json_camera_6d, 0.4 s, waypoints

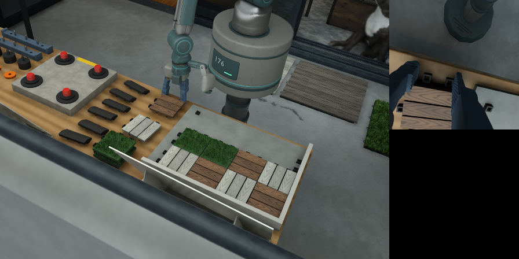R -49 -115 1442, 0 75 66, 89 29 -34, 65. Base. Camera 919, 8 -72 -68
{"arm": {"position": [-0.049, -0.115, 1.442], "rotation": [0.447, -0.592, 0.670, 0.895, 0.293, -0.337], "gripper": 0.065}, "base": [0.000, 0.000, 0.000]}

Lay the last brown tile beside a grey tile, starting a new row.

{"arm": {"position": [-0.049, -0.115, 1.443], "rotation": [0.449, -0.591, 0.670, 0.893, 0.299, -0.336], "gripper": 0.046}, "base": [0.000, 0.000, 0.000]}
